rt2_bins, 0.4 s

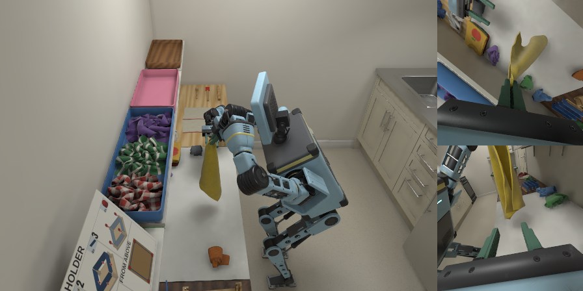R 470 -153 245, 0 94 -34, 100 -1 -1, 46. L 477 53 431, 45 -19 -87, -31 89 -35, 3. Base. Camera 518 1239 1348, -5 -78 -62, -100 5 2

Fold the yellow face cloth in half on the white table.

0 128 128 128 128 128 128 148 128 128 128 128 128 128 245 128 128 128
